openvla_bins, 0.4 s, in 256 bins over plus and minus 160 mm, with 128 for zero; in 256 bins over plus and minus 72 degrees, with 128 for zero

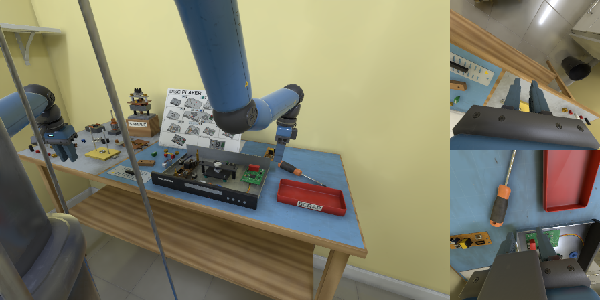R 201 22 775, -9 91 40, -28 36 -89, 46. L -557 25 733, -4 80 60, -100 -3 -3, 22. Base. Camera 436, 1 -90 -43

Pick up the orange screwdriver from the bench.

188 138 135 128 176 143 125 128 128 128 128 128 128 58 128 128 128
